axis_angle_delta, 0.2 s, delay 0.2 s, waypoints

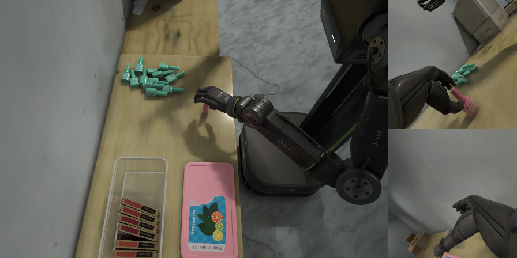R 480 -53 356, -11 99 4, 99 11 1, 81, tips 13 -10 103, 18 89 104, 3 90 105, -11 90 102, -24 88 86. L 456 122 66, 41 -29 -87, -71 50 -50, 37, tips 13 -14 104, 18 -64 106, 3 -64 105, -10 -65 102, -23 -67 92. Camera 492 632 777, 0 -50 -87, -100 -3 1

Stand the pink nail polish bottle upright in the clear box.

right position: 0.0 0.1 0.0; rotation: 0.25 -0.95 -0.16 0.1
left position: 0.0 0.0 0.0; rotation: 0.31 -0.88 -0.35 0.7; gripper: 2.5; thumb: 0.0 -0.5 0.0; index: 0.0 0.8 0.0; middle: 0.0 0.7 0.0; ring: 0.0 0.7 0.0; little: 0.0 0.7 0.0
